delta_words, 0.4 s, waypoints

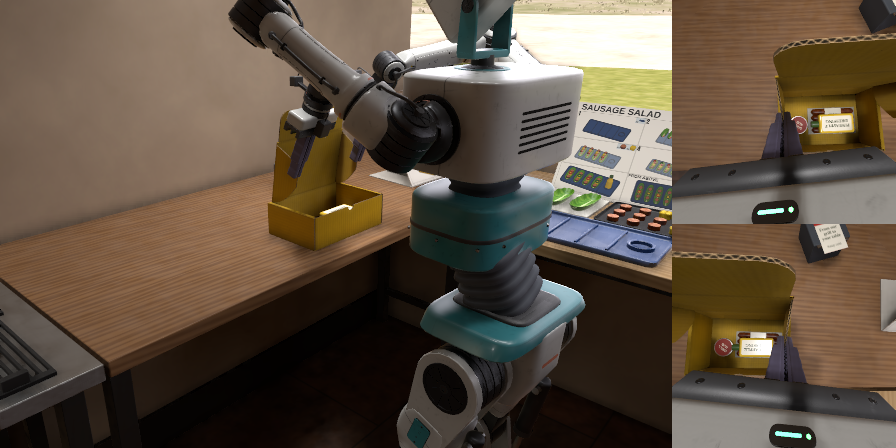R 55 371 1489, -27 92 30, 76 2 65, 2. L -97 370 1330, -31 92 26, 61 -2 79, 2. Base. Camera 550, 0 36 93, 100 0 0

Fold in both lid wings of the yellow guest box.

R right 20 down 28 near 14 tipaway 12 ccw 2 tipleft 11 close 2 L right 15 down 29 near 20 tipaway 10 cw 2 tipleft 13 close 2 B500500500
